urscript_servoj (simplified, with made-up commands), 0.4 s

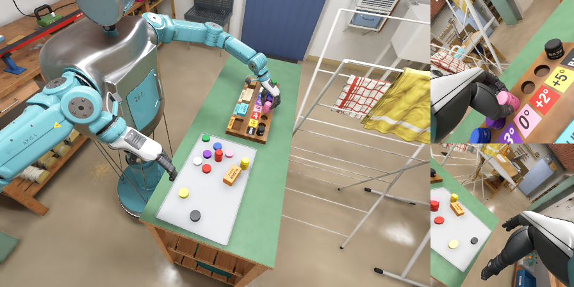R joints 111 89 -71 140 86 -87 51, 369 -330 308, 0 0 -100, 100 0 0, 96, tips 15 -12 123, 21 106 124, 4 106 125. L joints 73 52 -74 80 63 -48 21, 619 328 66, 0 0 -100, -98 19 0, 27, tips 15 -25 124, 24 -67 125, 5 -67 125. Torso joints 301. Base. Camera 602 -576 797, -17 60 -78, 95 32 4
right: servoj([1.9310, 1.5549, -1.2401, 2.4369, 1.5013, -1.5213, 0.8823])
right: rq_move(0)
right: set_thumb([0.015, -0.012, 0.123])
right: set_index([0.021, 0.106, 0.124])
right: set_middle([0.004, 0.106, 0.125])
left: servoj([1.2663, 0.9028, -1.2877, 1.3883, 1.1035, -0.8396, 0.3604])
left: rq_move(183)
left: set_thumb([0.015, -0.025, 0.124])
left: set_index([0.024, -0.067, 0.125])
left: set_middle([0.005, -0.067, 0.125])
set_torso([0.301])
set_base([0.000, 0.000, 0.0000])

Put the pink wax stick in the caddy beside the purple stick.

left: servoj([1.2499, 0.8960, -1.2893, 1.3736, 1.0972, -0.8205, 0.3572])
left: rq_move(222)
left: set_thumb([0.017, -0.050, 0.116])
left: set_index([0.022, -0.054, 0.121])
left: set_middle([0.005, -0.056, 0.121])
